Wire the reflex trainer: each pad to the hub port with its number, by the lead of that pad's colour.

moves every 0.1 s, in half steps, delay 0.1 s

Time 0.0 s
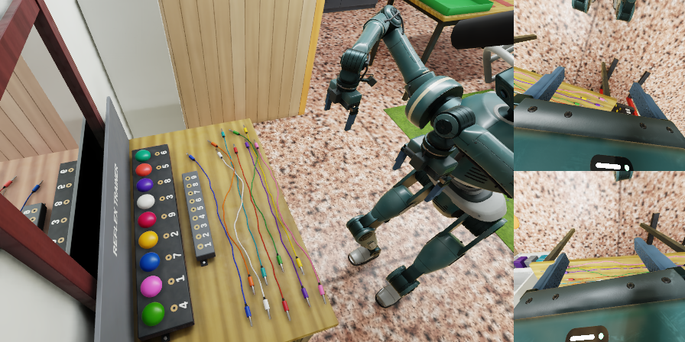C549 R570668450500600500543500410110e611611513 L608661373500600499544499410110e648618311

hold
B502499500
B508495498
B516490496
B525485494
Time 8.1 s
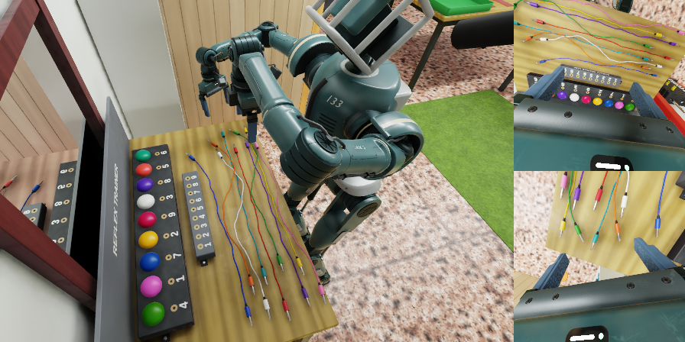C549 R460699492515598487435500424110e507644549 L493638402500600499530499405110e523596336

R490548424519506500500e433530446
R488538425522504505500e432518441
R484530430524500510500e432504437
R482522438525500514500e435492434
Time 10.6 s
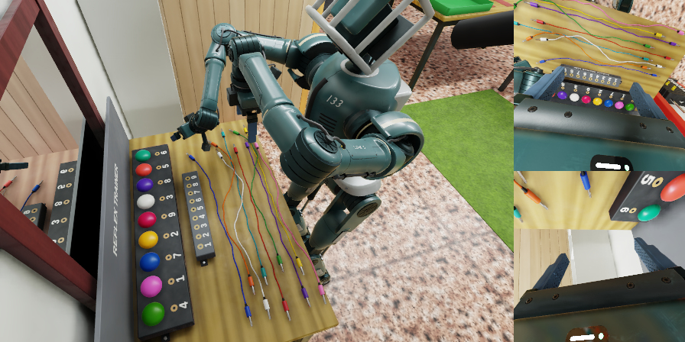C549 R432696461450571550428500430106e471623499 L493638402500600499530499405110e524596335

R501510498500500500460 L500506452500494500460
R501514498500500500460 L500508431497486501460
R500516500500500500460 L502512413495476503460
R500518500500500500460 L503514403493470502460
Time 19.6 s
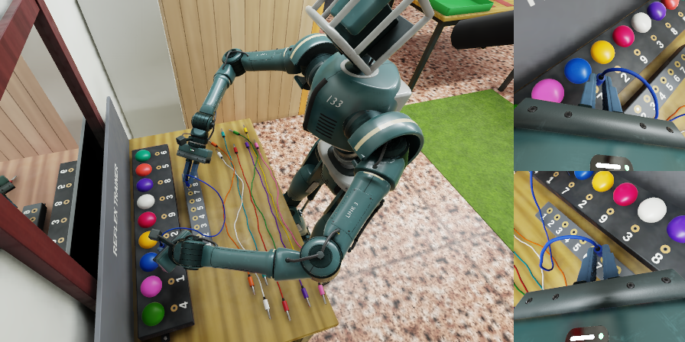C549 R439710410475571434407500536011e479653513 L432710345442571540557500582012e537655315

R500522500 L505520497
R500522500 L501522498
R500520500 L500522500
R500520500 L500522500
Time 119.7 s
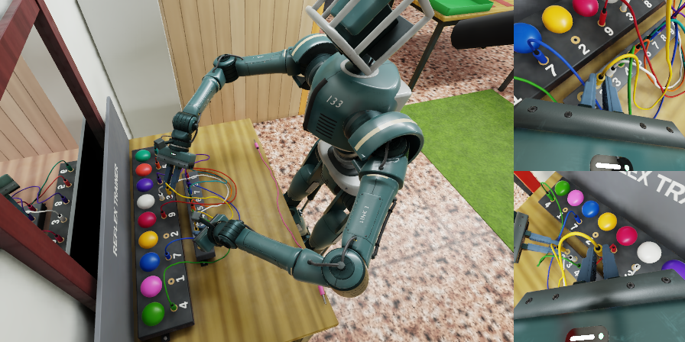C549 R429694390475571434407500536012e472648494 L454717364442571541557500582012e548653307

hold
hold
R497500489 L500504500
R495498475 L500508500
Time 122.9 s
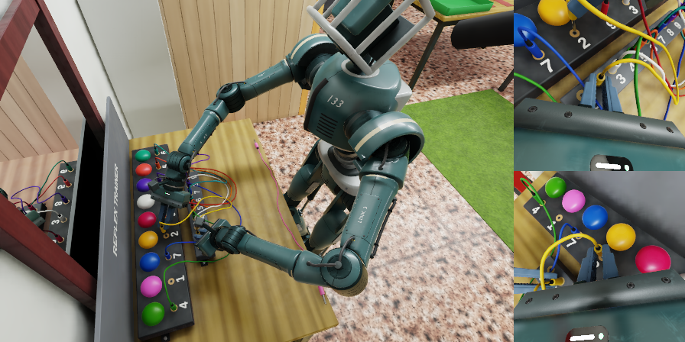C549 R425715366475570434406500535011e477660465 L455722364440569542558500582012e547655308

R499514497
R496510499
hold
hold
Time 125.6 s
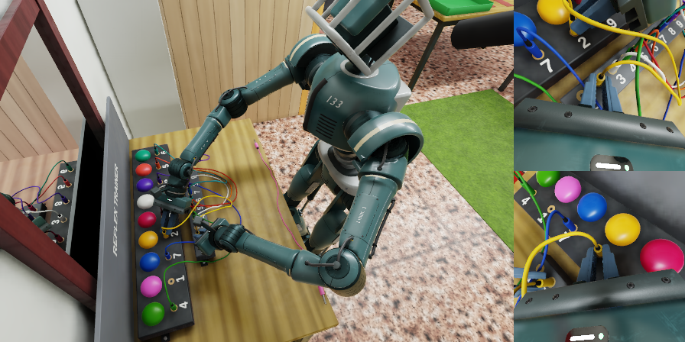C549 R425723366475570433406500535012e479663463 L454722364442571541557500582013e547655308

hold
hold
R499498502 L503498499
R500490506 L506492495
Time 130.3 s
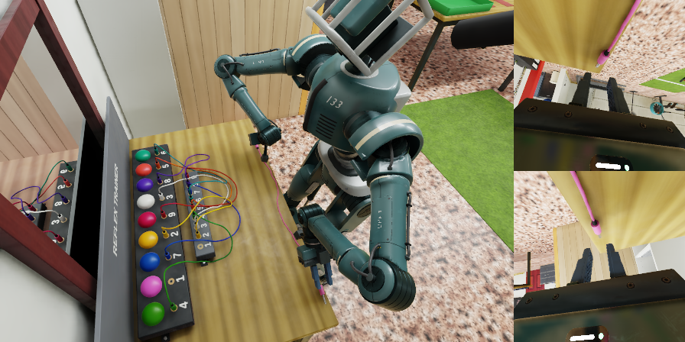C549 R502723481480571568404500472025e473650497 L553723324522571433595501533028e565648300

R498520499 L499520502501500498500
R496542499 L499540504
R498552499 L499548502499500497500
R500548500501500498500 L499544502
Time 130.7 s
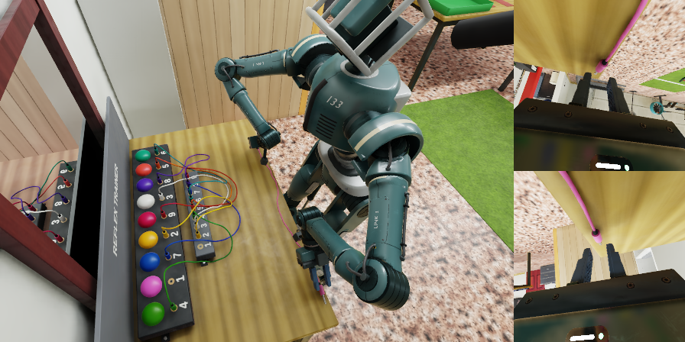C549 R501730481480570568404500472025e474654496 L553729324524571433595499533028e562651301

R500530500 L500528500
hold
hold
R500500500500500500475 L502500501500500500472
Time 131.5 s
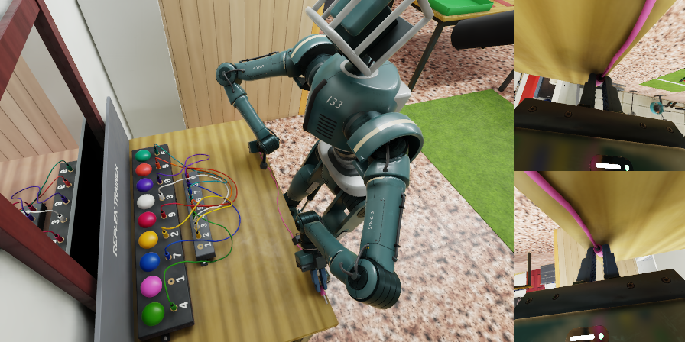C549 R501734481480570568404501472012e474656495 L553733325524570433595499533012e561653302

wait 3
R501488498 L500490500
R499474497497500501500 L497476501
R495452490495502503500 L492456500505498504500
R491434482491506503500 L482440499508496507500
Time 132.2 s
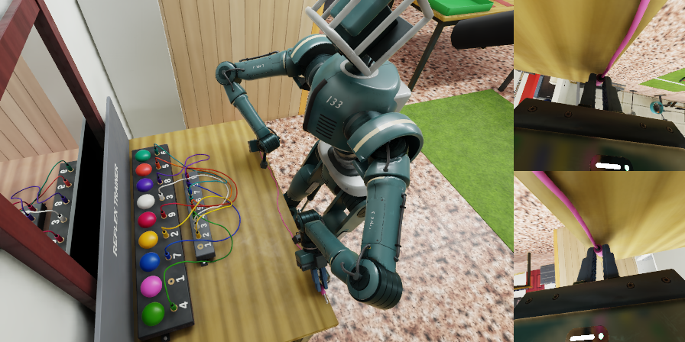C549 R501730481480571567404500472012e473652496 L553730325524571433595499533012e563651301

R484420464482510505500 L467430498514494510500
R478418449475514507500e489424509 L451428497519492514500
R472424435472516508500e488414492 L438428498522490517500
R467432423472516508500 L432432498524490518500
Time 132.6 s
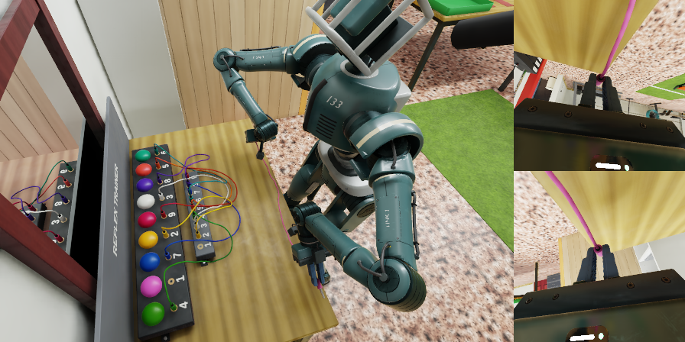C549 R498716474482578560403494479012e472643499 L547717324521578441593503537012e570643298

R465440416470516508500 L427436500524492518500
R462448413470516508500 L426442502523492520500
R461456410470516508500 L422450503523490520500e503470497
R462462407470516508500 L418456502524490518500
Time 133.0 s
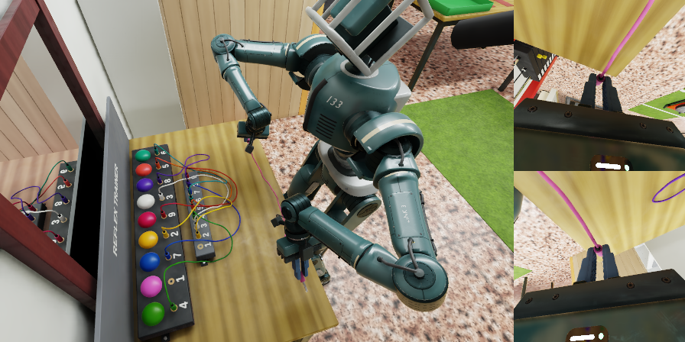C549 R491703457483588544401485493012e471631497 L532704325513589457590508544012e576635297

R460466406470516508500 L411462502524490518500
R460468406470516508500 L411466502524492518500
R461472404470516510500 L410470501523492520500
R459474402470516510500 L408474501523492520500
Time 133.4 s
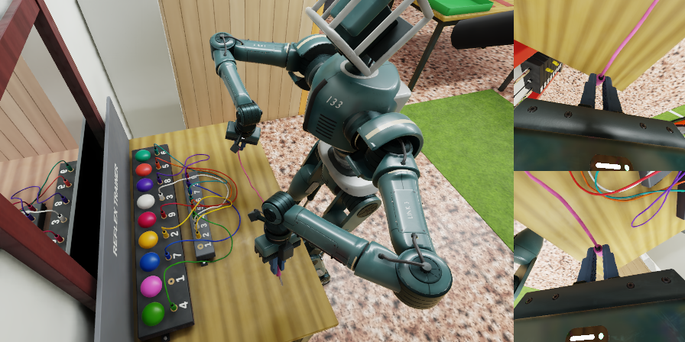C549 R481694435482595525403479510012e470627490 L512695325502597476584511552012e572631297

R459478402470516510500 L406478500523490520500
R459480402470516510500 L405480502524490518500
R459484402470516508500 L405482502524490518500
R460486400469516507500e501504456 L405484502523492520500
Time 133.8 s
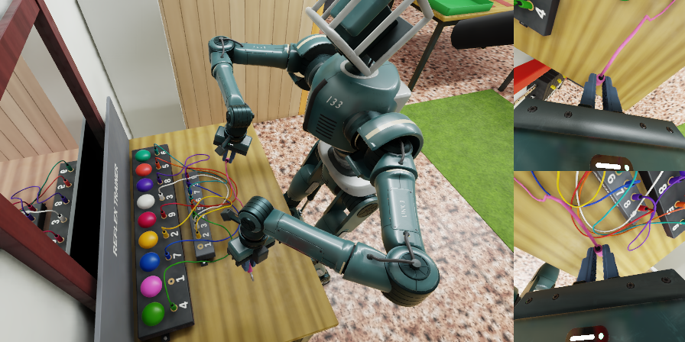C549 R473690414477597507407476527012e469628482 L492690325490599492579512560012e564631298

R460488400468516509500e502502459 L406488500523492520500
R460490400470516510500 L406492500523492520500e461502511
R458494399470516510500 L405496502524490518500
R460498400468516509500 L405498502523490520500
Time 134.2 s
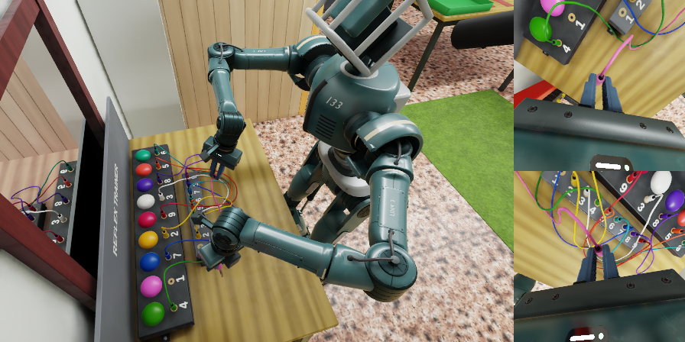C549 R465688396472596491411478540012e470628474 L475688325479598507574512566012e558632300

R462504400468516509500 L405506502523490520500
R462508398470516510500 L406512500523490520500
R462518398470516510500 L408522501524490518500
R467532402470516510500 L416536501524490518500
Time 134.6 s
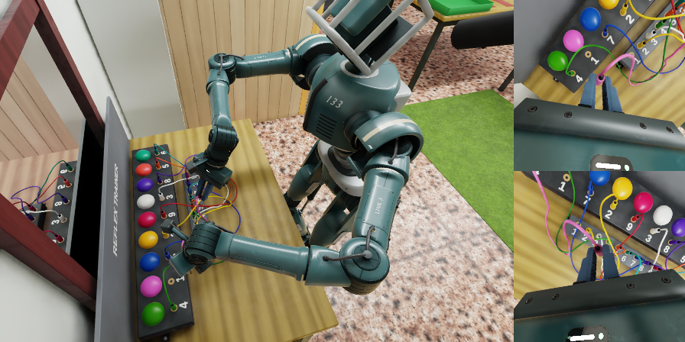C549 R456688372463589473419484557012e473634460 L453689326464590522567508574012e545637305

R479556418468516509500 L432558502523490520500
R494576437468516509500 L452576500523490520500
R508584467470516510500 L473580498521492519500
R516580488472514508500 L490574499522492517500
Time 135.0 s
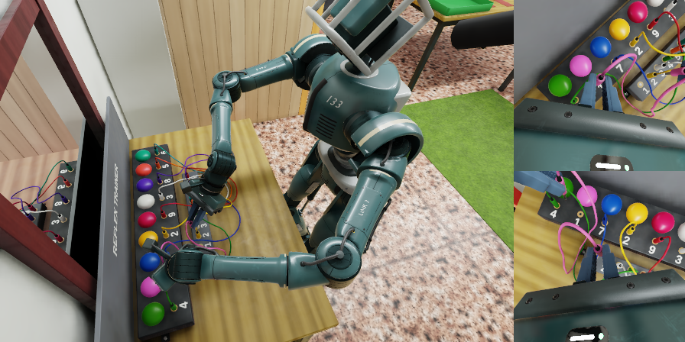C549 R452700357454579460427493568012e477646453 L439701326450580534561504579012e541648309

R516560503477512506500 L497556501517492514500
R511538504484508504500 L499534502512494510500
R506518502491504501500 L500514500
hold
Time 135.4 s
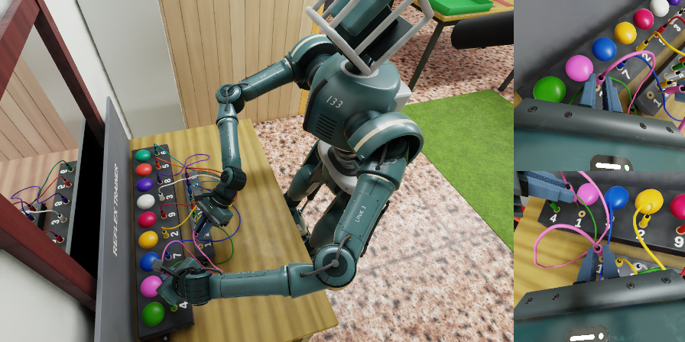C549 R455711357448571453433500574012e478654455 L438711326442571540557500582012e543655310

L502500501
hold
hold
R500504500 L501502503
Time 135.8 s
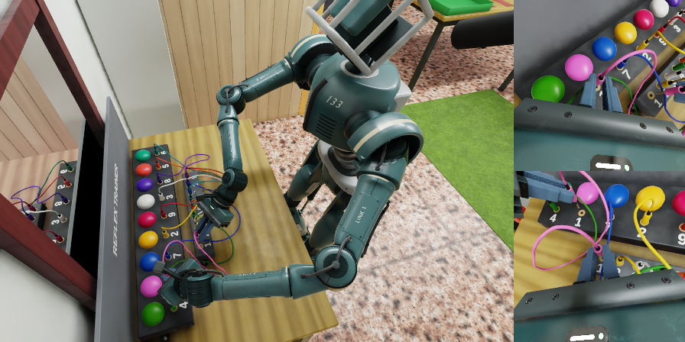C549 R455712357448570452433501574012e478654455 L439711326442571540557500582012e543655310

R502508501 L503506505
R502514501 L503512503
R500516500 L504518501
R500518500 L502520501502500501500
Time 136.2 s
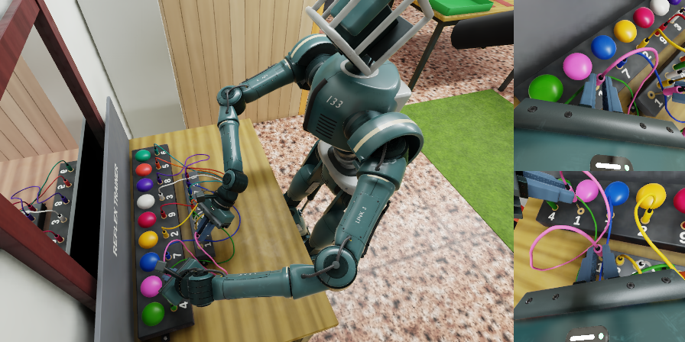C549 R455714357448571452433500574012e479656455 L439714326442571540557500582012e544656310

R500518500 L499518502
R500516500 L499514502
R500512500 L500510500
hold
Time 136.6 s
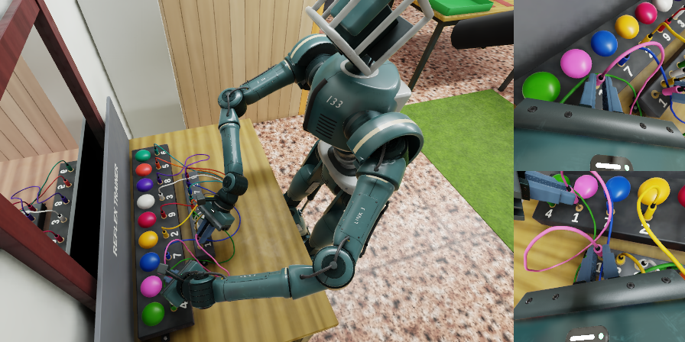C549 R455717357448570452433501574012e480658455 L439717327441570541557500582012e543658311

R499506502
hold
L500500500
hold
R499508504 L500502500
R501514504 L500504500
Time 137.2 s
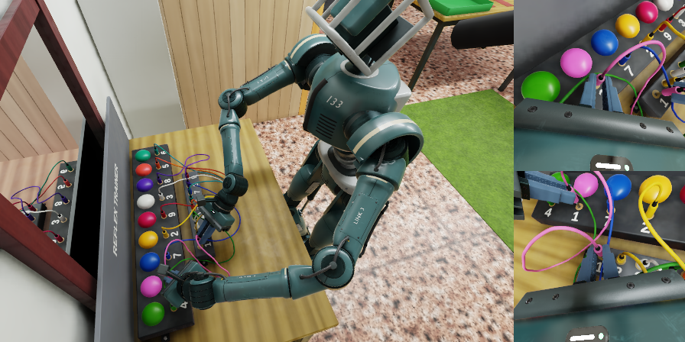C549 R455718356448570452433501574012e480658455 L439717327442570541557500582012e543658312

R501522504 L501508498
R503528505 L501510498
R503534505 L503512499
R504534508 L503514499
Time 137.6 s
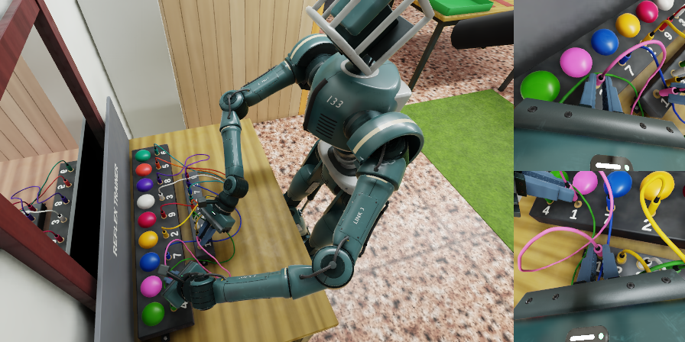C549 R455720357447569451433501574012e481660455 L439718327441570541557500582012e543659312

R502538507 L503516499499500497500
R502542507 L503518499
R504540508
R504528508
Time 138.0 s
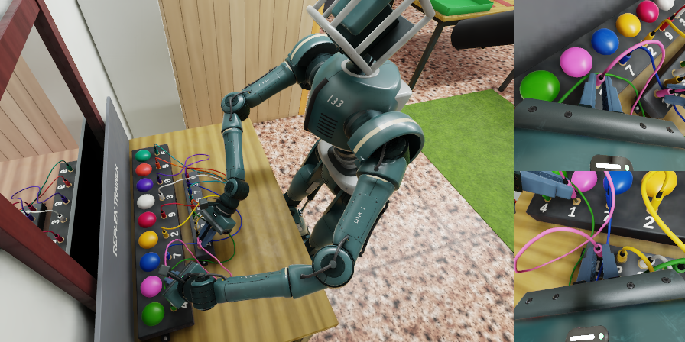C549 R455723357446568450433500574012e482662454 L439718327441569541557500582012e543659312

hold
hold
R504532508 L503522497
R504534508 L505528497
R502528507 L505538497
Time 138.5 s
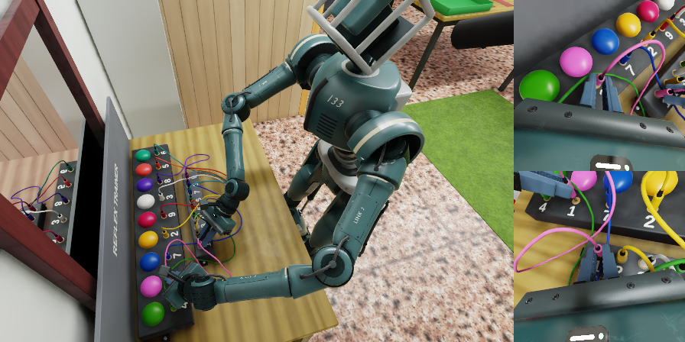C549 R455723357446568450433500574012e482662454 L439718327440569541557500582012e543660312

R502522507e499496496 L507546498
R501518504 L507548498
R501512504 L509542499
R499510504 L509538499
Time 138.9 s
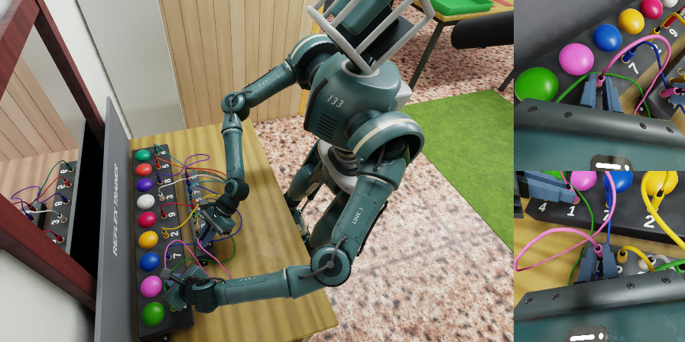C549 R455723357446568451433500574012e481661454 L439722326440568541557500582012e543662314

R499506502
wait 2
R499504504 L509536499
R499502504 L509538499
R499500502 L507528498
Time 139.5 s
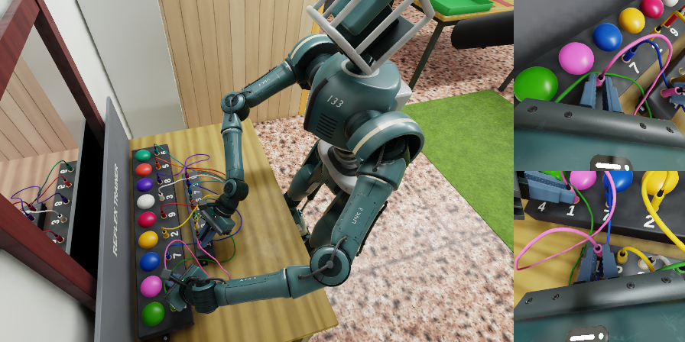C549 R455723357447569451433500574012e481661454 L439722326440568541557500582012e542662314

R499498502 L506516500
L504506501
R499496504 L503498503
hold
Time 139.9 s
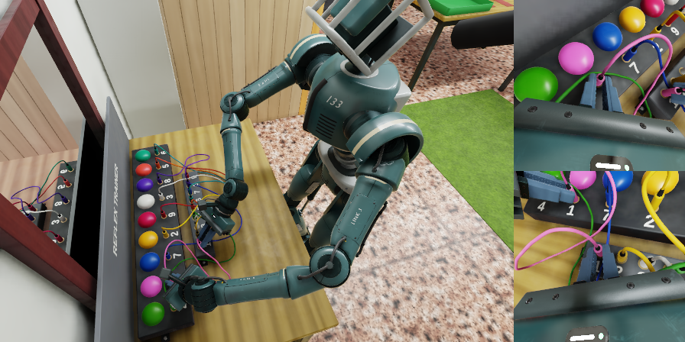C549 R455723356447570452433500574012e481660454 L439722326441570541557500582012e542661313

L504496501
hold
hold
R502498501500500500500 L502498501500500500500
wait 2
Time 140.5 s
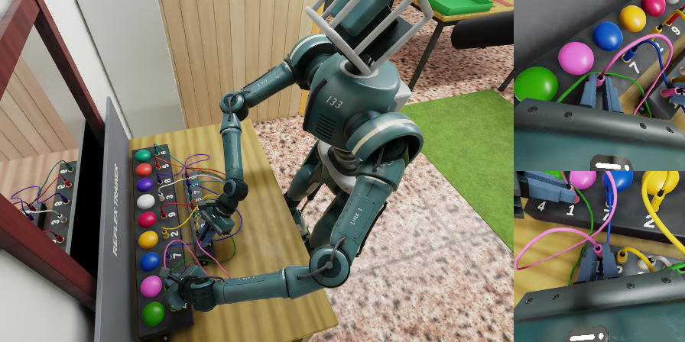C549 R455723356447570452433501574012e481660454 L439722327441570540557500582011e542661313

hold
R500500500 L500500500500500500500
hold
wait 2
R500500500500500500510 L500500500500500500510
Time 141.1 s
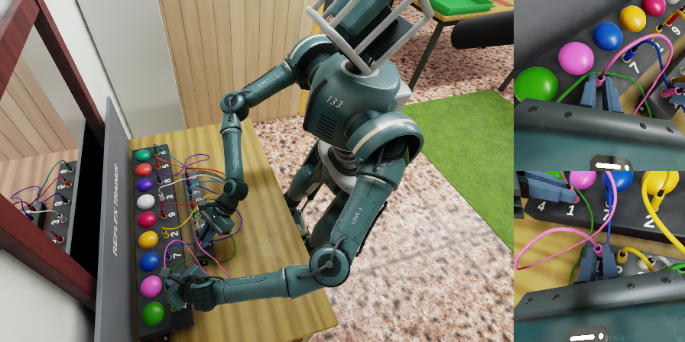C549 R455723356447570452433500574012e481660454 L439722327441570540557501582012e542661313

R500500500500500500509
hold
L500500500
R501498503 L502498501
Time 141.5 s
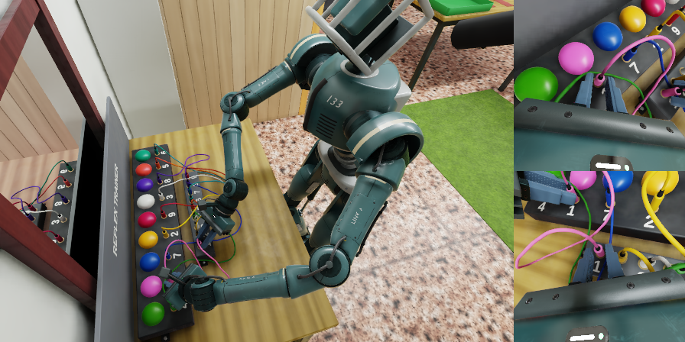C549 R455723356447570452433500574021e481660454 L439722327441570540557501582022e542661313

R505490506 L504494499
R509476513 L508488496501502498500
R517456520 L511480493
R523438526502500501500 L513470491
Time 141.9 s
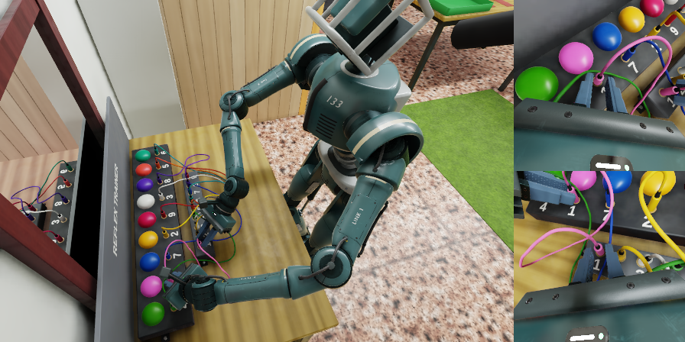C549 R457720358447570452433500574021e479658457 L440720326442570541557500582022e544659312

R523422532 L518464489
R521414540e473454540 L519458487
R512412550e473450546 L519456487
R503418559500500500539e475448555 L516454488500500500538
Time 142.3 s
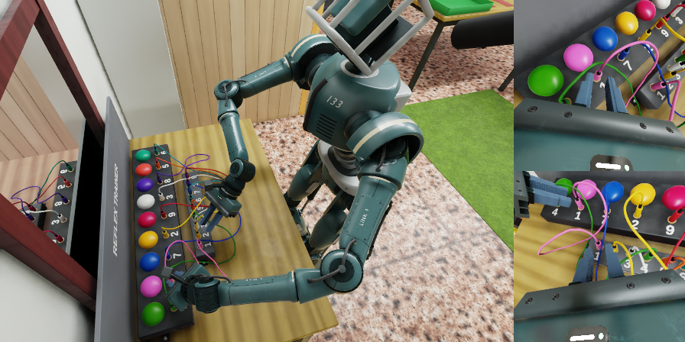C549 R461703365447570452433500574021e474649465 L443712324442570541557500582022e549655307

R493428569 L516456488
R486440579 L514454490
R477452587 L514454490
R474462592 L511452491
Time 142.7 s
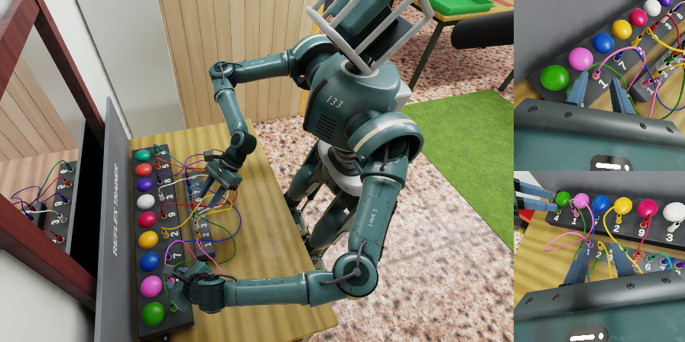C549 R460689380447570452433500574050e470641481 L447703321442570541557500582047e553650304

R470470596e503470597 L510452488
R470476596 L509452490
R468482597 L509452490
R470488597 L508454488
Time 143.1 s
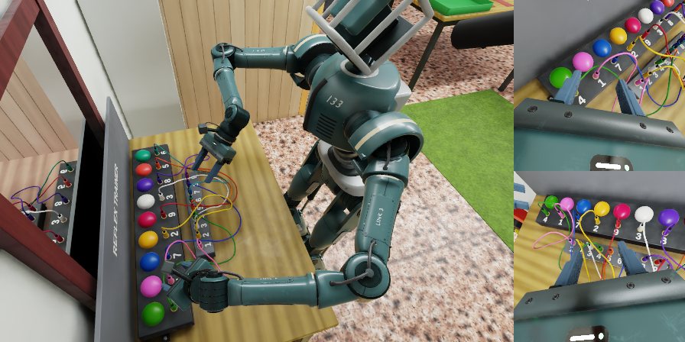C549 R455683398447570452433500574060e471637498 L449694319442570540557500582060e555647302

R468490597e536486601 L507454485
R469494595e542484595 L507456483
R471496585e543484584 L507462479
R478498573e540490567 L507472477
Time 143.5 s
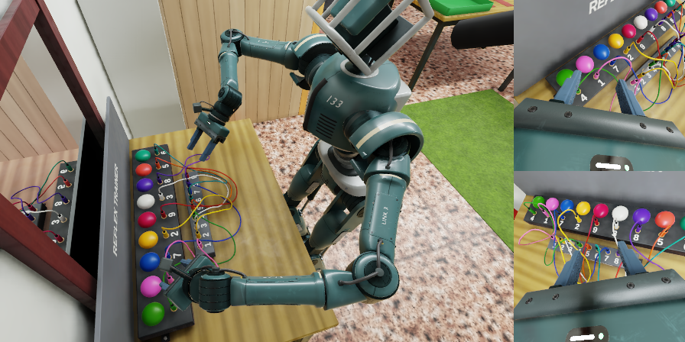C549 R447680421447570452433500574060e480634523 L451683316442570541557500582060e557643301

R484500552 L504486480
R488500532 L504496487
R496500513 L502500494
hold
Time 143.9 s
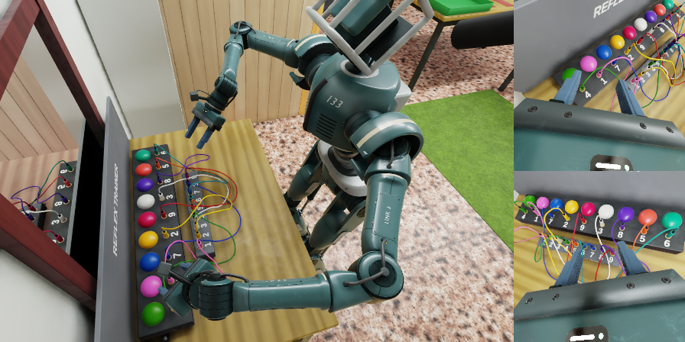C549 R445680430447570452433501574060e485633530 L452681313442570541557500582060e558642301

hold
hold
hold
hold
